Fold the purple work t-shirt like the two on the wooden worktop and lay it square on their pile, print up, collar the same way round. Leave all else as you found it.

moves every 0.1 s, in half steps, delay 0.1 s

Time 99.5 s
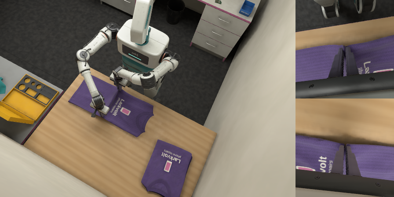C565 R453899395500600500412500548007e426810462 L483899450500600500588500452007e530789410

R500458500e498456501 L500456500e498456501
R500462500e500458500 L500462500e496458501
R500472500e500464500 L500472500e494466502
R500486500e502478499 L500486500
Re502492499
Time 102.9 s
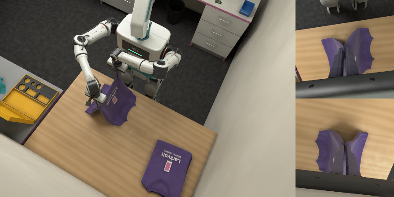C565 R453850395500600500412500548007e428782465 L483850449500600500588500452007e545763411

R499446498 L501446496500502500500
R498450499500502500500 L501450496499502498500
R497452497500502500500e515476502 L501454496499502498500
R497458497500502500500 L501458496500502500500
R498462499500502500500 L501460498500502500500
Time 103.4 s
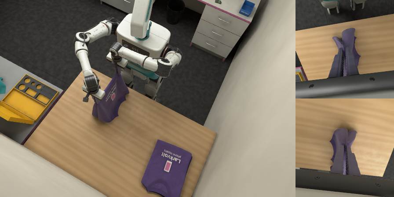C565 R452835394500600500413500550007e431776466 L483835448500600500587500451007e549758413

R498466499500502500500 L501466498
R498470499 L499472498500502500500
L499484498
R500496500
hold
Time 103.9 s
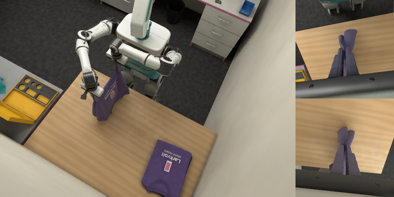C565 R452827394500600500414500551007e434773466 L483827448500600500586500449007e550756414

L500500500
hold
hold
hold
hold
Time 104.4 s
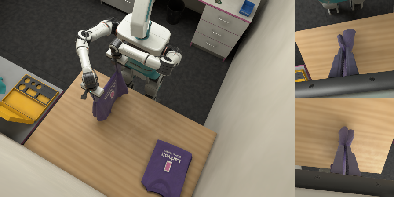C565 R451827394500600500414500551007e434773466 L483827448500600500586500449007e550756414

hold
hold
hold
hold
hold
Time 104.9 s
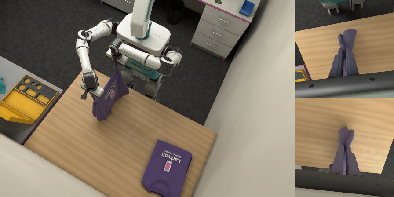C565 R451827394500600500414500551007e434773466 L483827448500600500586500449007e550756414

hold
hold
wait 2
R496494501500504500500 L503496497499504498500
R494490500499508498500 L508490492498508499500
R492488500499510498500 L509488489498508499500
